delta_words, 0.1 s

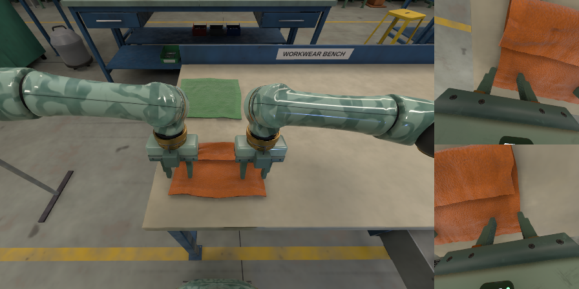R 98 418 231, 0 99 -14, 100 0 2, 46. L -101 417 233, -1 99 -14, 100 1 1, 46. Base. Head 0 52. Camera 1265, 0 78 62, 100 0 0

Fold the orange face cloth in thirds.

R down 1 away 1 L down 1
